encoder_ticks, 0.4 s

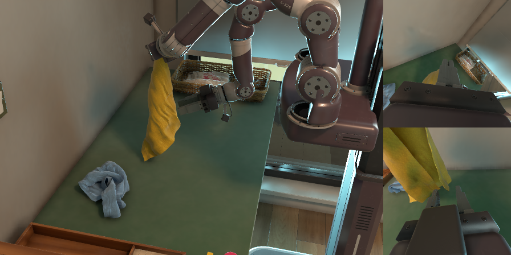R joints -12 33 74 82 -4 -79 -1, 480 -82 932, 90 27 -34, 29 -96 0, 41. L joints -2 8 42 89 -82 -48 -116, 539 9 1177, 49 -75 -44, -72 -63 28, 2. Torso joints 804. Base. Camera 127 1312 1744, 19 -83 -53, -97 -24 2
1909,2420,2889,2978,2001,1153,2040,41,2028,2140,2526,3065,1115,1499,727,2,804,0,0,2048

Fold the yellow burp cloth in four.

1900,2485,2847,2903,2012,1203,2047,41,2028,2140,2526,3065,1115,1499,727,0,804,0,0,2048
